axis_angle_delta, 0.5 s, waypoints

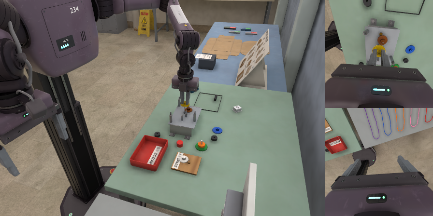R 417 -358 360, 0 0 -100, 0 -100 0, 110. L 435 282 116, 0 0 -100, 98 21 0, 12. Base. Camera 845 -512 711, -46 68 -58, 85 53 -5

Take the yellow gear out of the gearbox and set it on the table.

right position: 0.1 0.0 0.0; rotation: -0.24 -0.97 -0.04 0.1
left position: 8.3 4.8 -1.0; rotation: 0.57 0.80 0.20 0.2; gripper: 0.0
base: 0.0 0.0 0.0
